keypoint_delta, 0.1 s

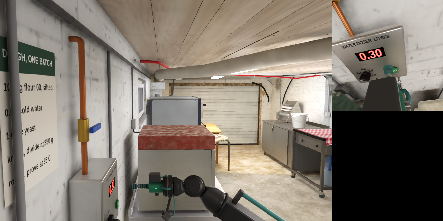R -108 311 818, -100 0 -2, -2 0 100, 40. Camera 1713, 0 9 100, 100 0 0

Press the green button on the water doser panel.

R496542507500500501500500501
